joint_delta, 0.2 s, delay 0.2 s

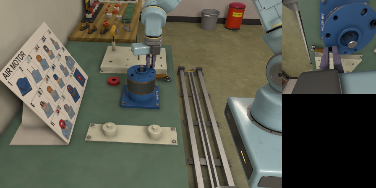R joints 60 39 42 115 -53 48 -114, 456 -226 111, 0 0 -100, 95 32 0, 9. Torso joints 585. Base. Camera 463 624 574, 3 -81 -58, -100 -5 2

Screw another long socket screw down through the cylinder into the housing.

R413463382503623447952492 B500500500
